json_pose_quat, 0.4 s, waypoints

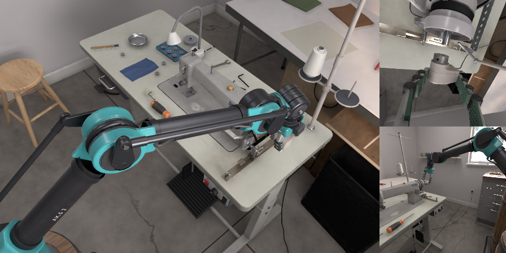R 11 -909 156, 0 -33 -95, 0 -95 33, 67. Camera -263 -205 1017, 47 -43 -77, -64 -76 3
{"arm": {"position": [0.011, -0.909, 0.156], "rotation": [0.165, 0.986, 0.000, -0.002], "gripper": 0.067}}

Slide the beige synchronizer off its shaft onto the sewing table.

{"arm": {"position": [-0.001, -0.887, 0.096], "rotation": [0.166, 0.986, 0.000, -0.001], "gripper": 0.054}}
